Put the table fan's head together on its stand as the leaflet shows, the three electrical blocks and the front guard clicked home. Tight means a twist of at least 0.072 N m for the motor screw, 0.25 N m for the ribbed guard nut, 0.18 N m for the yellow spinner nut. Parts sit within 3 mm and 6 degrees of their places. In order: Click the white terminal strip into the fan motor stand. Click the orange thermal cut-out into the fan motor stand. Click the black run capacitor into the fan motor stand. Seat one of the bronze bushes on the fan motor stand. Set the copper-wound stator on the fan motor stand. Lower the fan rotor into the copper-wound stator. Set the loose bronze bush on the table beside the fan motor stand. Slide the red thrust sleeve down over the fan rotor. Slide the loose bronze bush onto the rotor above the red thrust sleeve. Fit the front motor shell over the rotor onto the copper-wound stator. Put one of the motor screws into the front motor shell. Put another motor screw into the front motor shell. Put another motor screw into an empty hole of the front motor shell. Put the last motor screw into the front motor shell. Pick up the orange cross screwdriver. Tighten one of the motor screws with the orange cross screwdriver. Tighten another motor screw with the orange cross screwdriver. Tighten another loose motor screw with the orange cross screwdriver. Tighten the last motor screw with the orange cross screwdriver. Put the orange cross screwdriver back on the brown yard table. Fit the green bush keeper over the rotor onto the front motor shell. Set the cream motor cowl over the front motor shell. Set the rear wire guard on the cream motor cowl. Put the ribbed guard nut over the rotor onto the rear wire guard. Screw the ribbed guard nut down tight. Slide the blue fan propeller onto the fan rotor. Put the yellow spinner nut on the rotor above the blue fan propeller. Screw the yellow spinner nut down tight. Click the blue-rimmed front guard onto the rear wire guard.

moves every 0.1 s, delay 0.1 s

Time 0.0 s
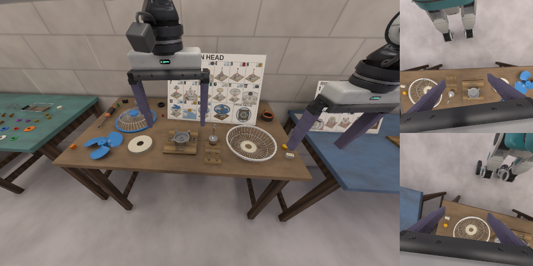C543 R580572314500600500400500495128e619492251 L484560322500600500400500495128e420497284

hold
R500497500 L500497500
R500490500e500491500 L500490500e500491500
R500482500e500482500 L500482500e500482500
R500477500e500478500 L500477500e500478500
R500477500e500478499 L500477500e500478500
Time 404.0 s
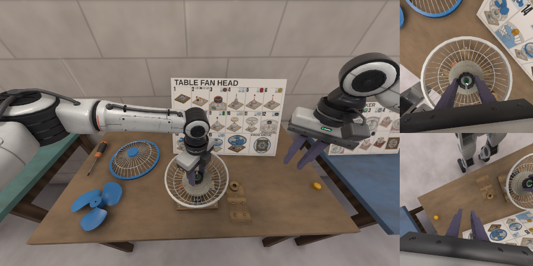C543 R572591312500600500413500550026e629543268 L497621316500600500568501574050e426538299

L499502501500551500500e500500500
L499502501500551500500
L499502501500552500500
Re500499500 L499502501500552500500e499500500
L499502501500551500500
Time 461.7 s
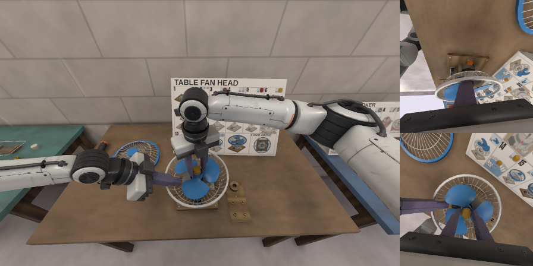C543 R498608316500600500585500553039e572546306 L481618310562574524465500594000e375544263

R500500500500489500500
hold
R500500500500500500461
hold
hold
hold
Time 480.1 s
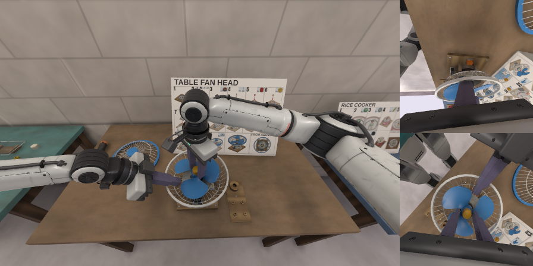C543 R498609316500600500438500578039e571553305 L481618310562574524465500594000e375544262

R500499500500460500500
R500499500500451500500
R501498500500453500461e501492501
R501499500500470500500
hold
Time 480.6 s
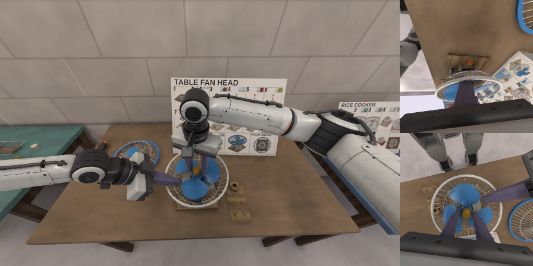C543 R498609316500600500403500523039e571551305 L481618310562574524465500594000e375544263

hold
hold
hold
R499502500500505500500
R499503500500510500500
R500503500500511500500
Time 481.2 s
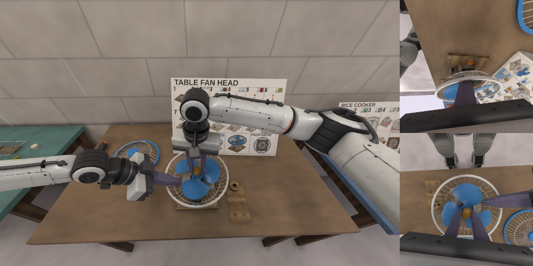C543 R498609316500600500401500517029e571551305 L481618310562574524465500594000e375544263

R500503500500511500500
hold
hold
R500503500500502501500
hold
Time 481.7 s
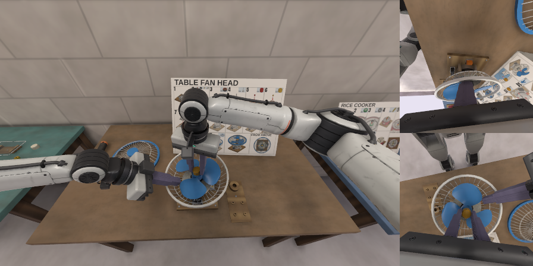C543 R498609316501600500405500530029e571551305 L481618310562574524465499594000e375544263

hold
hold
R500503500499519500500
R500503500499536500500
R500503501500543500500
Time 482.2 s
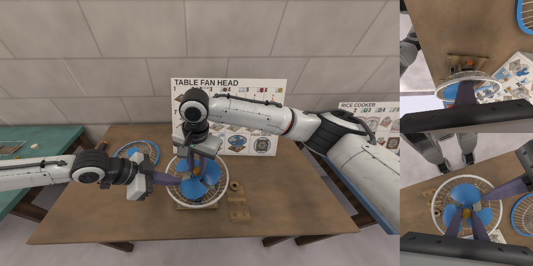C543 R498609316500600500412500547029e571552305 L481618310562574524465499594000e375544263

R500503501500541500500e501504499
R500503501500527500500
hold
hold
hold
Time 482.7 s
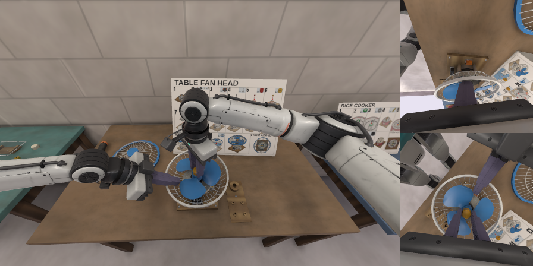C543 R498609316500600500441500581029e571553305 L480618311562574524464499593000e375544262

R500502501500498500500
R500500500500495500512
R500500500500496500500
hold
hold
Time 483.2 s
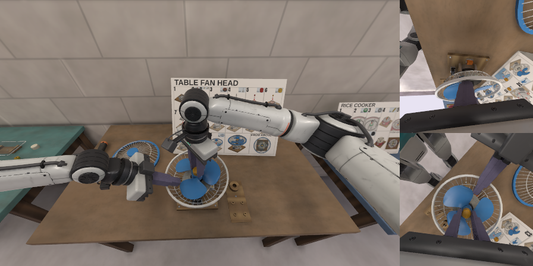C543 R498609316500600500437500578029e571553305 L481618310562574524465500594000e375544262

hold
hold
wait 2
R501486500 L490489497
R504473500e503478503 L479477493
R516471499501499500500e516471501 L472471493499498502500
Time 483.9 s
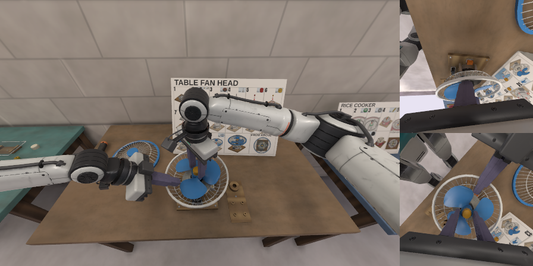C543 R498607316500600499437501578041e571552305 L479617309562574524465500594000e373543260

R530478498e530480496 L470474497498495504540
R543486497499498500500e540489491 L468484510497491507540
R551492497499498500500e549488485 L465495522495487510540e498496496
R554494497e551490481 L465503530494485511540e503493509
R554494497500498500500e550494477 L466506533494485511540e507489517
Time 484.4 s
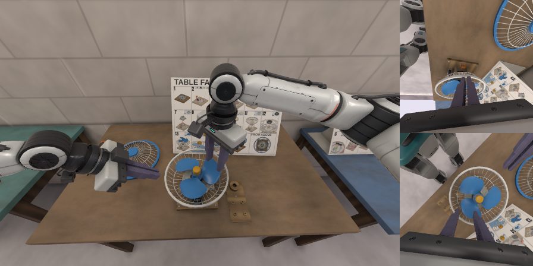C543 R515595315500600500435500576041e588541302 L462605312551581528453500588016e368538249

R554496496 L467508534493486510530
R554496496499498499500 L467509533492486510500
R554495497 L467508532492485510500
R555495497499499499500 L467508532492485510500
R554495497500498499500 L468508532492485509500
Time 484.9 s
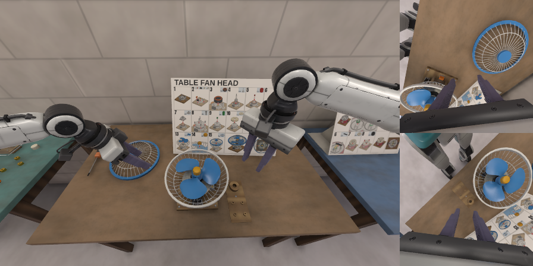C543 R548593313499600500433500574041e618540282 L442611331525593525429501570068e374534262

R552496497 L469508531491485508500e519494527
R545496497500499500500 L468508530491486508500e520494526
R535497497499499500500 L468509530491486508500
R519498499 L469513529490485507500
L472517527490486506500
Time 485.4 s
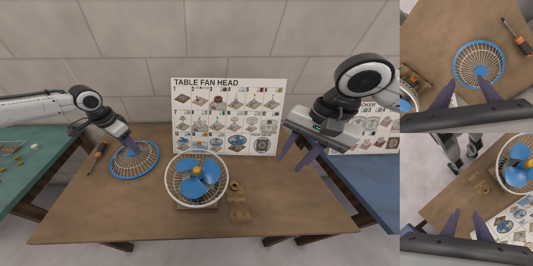C543 R571591312499600500431499572041e629540268 L426614346508599513414500550068e383532274

R500500501500500499500 L480520519492489504500
L489520510494492503500
R500500499 L495513503497495502500
L498505501
hold
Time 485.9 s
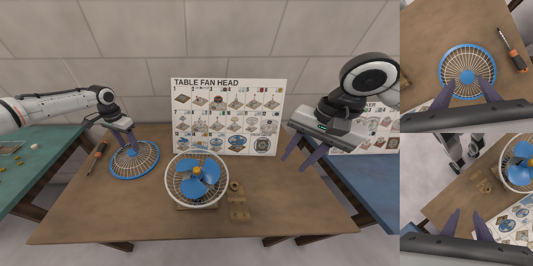C543 R572590312500600500431500572041e630540267 L417623354501600499406501534068e395538285

hold
hold
hold
hold
L500510502
L499520503
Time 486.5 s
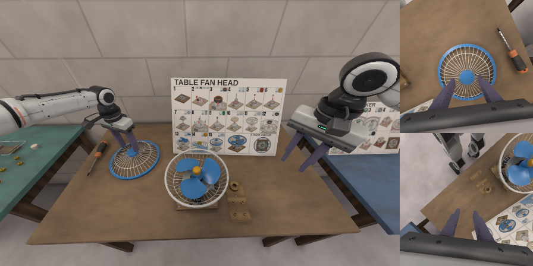C543 R572590312500600500431500572041e630540267 L417624355500600500406500533068e395538285

L499522502
L500515501
L501508500
hold
hold
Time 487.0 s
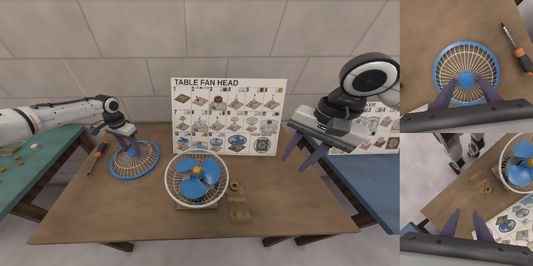C543 R572590312500600500431500572041e630540267 L417632355500600500406500533068e397543286

L500500500500500500460
L500500500500500500460
L500500500500500500460
hold
L500500500500500500460
L500500500500500500490
L500500500500500500490
L500500500500500500490
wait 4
L502484499500503500500e497488498
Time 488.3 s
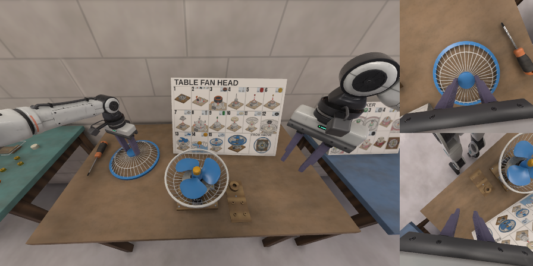C543 R572590312500600500431500572041e630540267 L417632355500600500406500533050e397543286

L505467497500507500500e495478496
L510454495500511500500
L515450492500513500500
L519447491500514500500
L521449490500514500500
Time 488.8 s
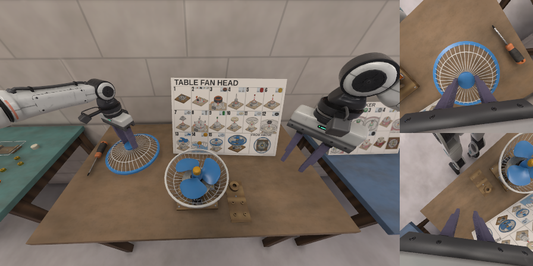C543 R572591312500600500431500572041e630540267 L422612353500600501413500549050e394531283

L524452488499513500500e502476496
L528455486499513500500e505477498
L534464483500514500500e506482500
L541475480500514500500e508486502
L546487477499513500500e511490505
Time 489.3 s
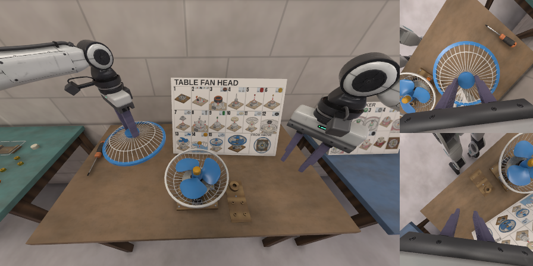C543 R572591312500600500431500572041e630540267 L435590346500600501427499568050e395521282

L549495476499513500500e514493507
L549499476500514500500e516495509
L550499476500514499500e518496510
L550500475500514499500e522496511
L550500475499514499500e525496511
